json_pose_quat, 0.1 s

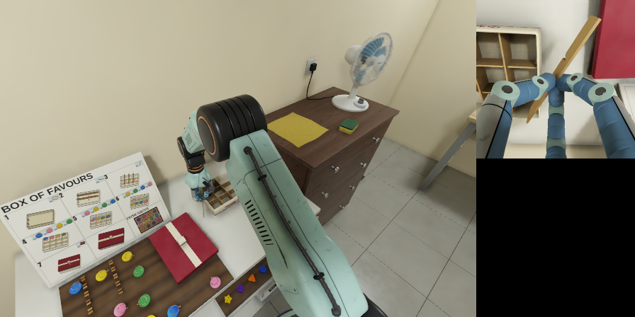R 568 -62 96, -5 0 -100, 45 89 -2, 0, tips 0 -9 147, 5 4 146, -6 4 146. Base. Camera 36 159 779, 61 -46 -65, -60 -80 0
{"arm": {"position": [0.568, -0.062, 0.096], "rotation": [0.027, -0.231, -0.973, 0.004], "gripper": 0.000, "thumb": [0.000, -0.009, 0.147], "index": [0.005, 0.004, 0.146], "middle": [-0.006, 0.004, 0.146]}, "base": [0.000, 0.000, 0.000]}

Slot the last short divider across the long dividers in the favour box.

{"arm": {"position": [0.583, -0.132, 0.095], "rotation": [0.031, -0.137, -0.990, 0.005], "gripper": 0.007, "thumb": [0.000, 0.008, 0.137], "index": [-0.013, -0.007, 0.132], "middle": [0.011, -0.006, 0.133]}}
